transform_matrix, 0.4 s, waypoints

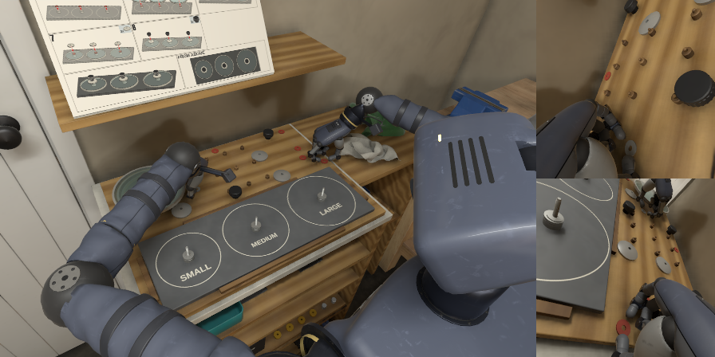R 562 -296 16, 0 0 -100, 37 93 0, 12, tips 17 28 107, 17 66 108, 7 43 74, -10 40 66, -22 39 59. L 647 90 18, 14 16 -98, -75 66 0, 12, tips 18 -28 106, 18 -66 108, 6 -44 74, -10 -40 66, -21 -39 59. Base. Camera 11 306 671, 59 -43 -68, -54 -84 5
right matrix: -0.931 0.366 -0.001 0.562 0.366 0.931 -0.001 -0.296 0.001 -0.002 -1.000 0.016; gripper: 0.012; thumb: 0.017 0.028 0.107; index: 0.017 0.066 0.108; middle: 0.007 0.043 0.074; ring: -0.010 0.040 0.066; little: -0.022 0.039 0.059
left matrix: -0.647 -0.750 0.137 0.647 -0.733 0.662 0.158 0.090 -0.209 0.001 -0.978 0.018; gripper: 0.012; thumb: 0.018 -0.028 0.106; index: 0.018 -0.066 0.108; middle: 0.006 -0.044 0.074; ring: -0.010 -0.040 0.066; little: -0.021 -0.039 0.059
base: 0.000 0.000 0.000

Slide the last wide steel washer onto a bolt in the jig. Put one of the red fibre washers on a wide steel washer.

right matrix: -0.930 0.367 0.001 0.562 0.367 0.930 -0.001 -0.296 -0.001 0.000 -1.000 0.009; gripper: 0.005; thumb: 0.017 0.031 0.107; index: 0.018 0.059 0.108; ring: -0.010 0.040 0.065; little: -0.022 0.040 0.059
left matrix: -0.647 -0.749 0.138 0.646 -0.733 0.662 0.157 0.090 -0.209 0.000 -0.978 0.011; gripper: 0.004; thumb: 0.018 -0.032 0.106; index: 0.018 -0.059 0.108
base: 0.000 0.000 0.001
